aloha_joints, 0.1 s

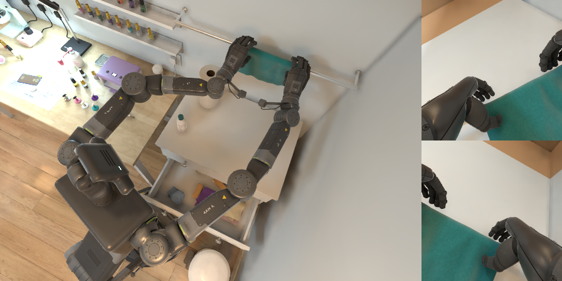R joints 106 15 -96 27 40 20 65, 845 -126 726, 80 50 -34, 33 11 94, 45, tips 15 17 125, 21 77 126, 4 77 126, -13 78 122, -28 80 110. L joints 110 8 -97 60 -5 -59 102, 790 37 731, 94 7 -34, -33 -11 -94, 47, tips 15 -16 124, 21 -78 126, 4 -78 126, -12 -78 122, -28 -80 109. Torso joints 216. Base. Camera 148 -302 1397, 33 25 -91, 69 -73 5
[1.925, 0.140, -1.691, 1.040, -0.082, -1.037, 1.788, 0.49, 0.015, -0.016, 0.124, 0.021, -0.078, 0.126, 0.004, -0.078, 0.126, -0.012, -0.078, 0.122, -0.028, -0.080, 0.109, 1.851, 0.263, -1.668, 0.469, 0.706, 0.353, 1.131, 0.47, 0.015, 0.017, 0.125, 0.021, 0.077, 0.126, 0.004, 0.077, 0.126, -0.013, 0.078, 0.122, -0.028, 0.080, 0.110, 0.216, 0.000, 0.000, 0.000]

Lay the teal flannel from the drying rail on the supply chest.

[1.924, 0.141, -1.691, 1.042, -0.084, -1.037, 1.789, 0.49, 0.015, -0.016, 0.124, 0.021, -0.078, 0.126, 0.004, -0.078, 0.126, -0.012, -0.078, 0.122, -0.028, -0.080, 0.109, 1.854, 0.264, -1.673, 0.469, 0.704, 0.351, 1.139, 0.47, 0.015, 0.017, 0.125, 0.021, 0.076, 0.126, 0.004, 0.077, 0.126, -0.013, 0.077, 0.122, -0.027, 0.080, 0.110, 0.216, 0.000, 0.000, 0.000]
